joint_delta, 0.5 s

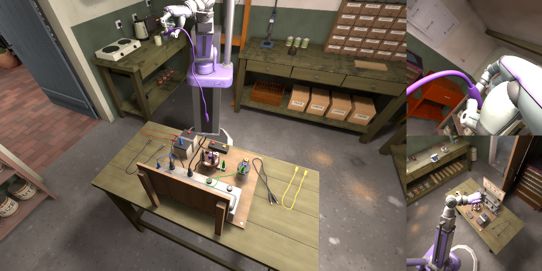R joints -9 135 60 -53 -77 34, 587 -79 1502, 44 -45 -78, 57 -53 63, 0, tips 19 35 104, 19 60 104, 7 32 70, -8 29 64, -17 31 57. Torso joints 706. Base. Camera 1377 167 1762, -69 -10 -72, -12 99 -2

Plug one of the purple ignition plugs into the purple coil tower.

R389466512518464603500t501511493i502487492m500500500r500500499l501500501 B500500500
